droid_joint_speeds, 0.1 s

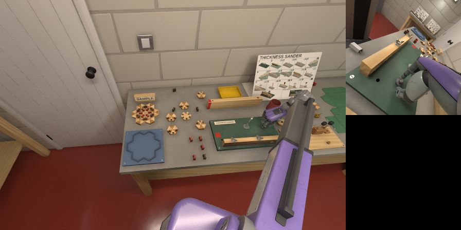R joints 19 82 281 25 -109 -135, 697 -151 45, 0 0 -100, -49 87 0, 10, tips 15 27 122, 15 69 123, 6 35 83, -8 30 74, -18 31 67. Torso joints 699. Base. Camera 27 195 831, 57 20 -80, 33 -94 0

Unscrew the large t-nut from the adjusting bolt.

[0.18, -0.03, -0.170, 0.52, 0.92, 1.48, 0.89, 0.000, 0.000, 0.000, 0.000, 0.000, 0.000, 0.001, -0.003, 0.014, 0.000, 0.004, 0.014, 0.000, 0.000, 0.000, 0.000, 0.000, 0.000, 0.00]
